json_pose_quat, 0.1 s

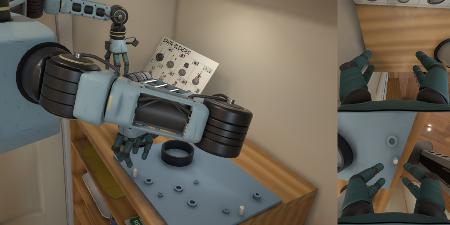R 316 -154 67, 0 0 -100, -100 -2 0, 40, tips 19 -28 131, 19 28 131, -19 28 131, -19 -28 131. L 584 233 161, 0 0 -100, -31 -95 1, 91, tips 18 53 131, 19 -54 131, -19 -53 131, -19 53 131. Base. Camera -208 -672 577, 71 55 -44, 65 -75 10
{"right": {"position": [0.316, -0.154, 0.067], "rotation": [0.000, 0.716, -0.698, 0.002], "gripper": 0.040, "thumb": [0.019, -0.028, 0.131], "index": [0.019, 0.028, 0.131], "middle": [-0.019, 0.028, 0.131], "ring": [-0.019, -0.028, 0.131]}, "left": {"position": [0.584, 0.233, 0.161], "rotation": [0.002, 0.988, -0.156, -0.001], "gripper": 0.091, "thumb": [0.018, 0.053, 0.131], "index": [0.019, -0.054, 0.131], "middle": [-0.019, -0.053, 0.131], "ring": [-0.019, 0.053, 0.131]}, "base": [0.000, 0.000, 0.000]}

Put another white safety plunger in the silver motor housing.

{"right": {"position": [0.313, -0.157, 0.062], "rotation": [0.003, 0.716, -0.698, 0.001]}, "left": {"position": [0.584, 0.233, 0.160], "middle": [-0.019, -0.053, 0.132], "ring": [-0.019, 0.053, 0.132]}}
